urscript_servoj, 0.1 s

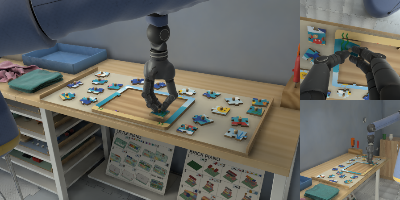R joints 108 46 -117 122 -72 3 56, 638 -248 68, 0 0 -100, -29 96 0, 1, tips 0 -13 177, 15 13 179, -15 8 177. Torso joints 604. Camera -133 -891 570, 67 60 -43, 65 -76 -4
servoj([1.8814, 0.8033, -2.0398, 2.1212, -1.2597, 0.0573, 0.9848])
rq_move(253)
set_thumb([0.000, -0.013, 0.177])
set_index([0.015, 0.013, 0.179])
set_middle([-0.015, 0.008, 0.177])
set_torso([0.604])

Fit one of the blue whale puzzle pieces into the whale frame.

servoj([1.8757, 0.8025, -2.0408, 2.1180, -1.2571, 0.0529, 0.9823])
rq_move(255)
set_thumb([0.000, -0.010, 0.176])
set_index([0.015, 0.008, 0.177])
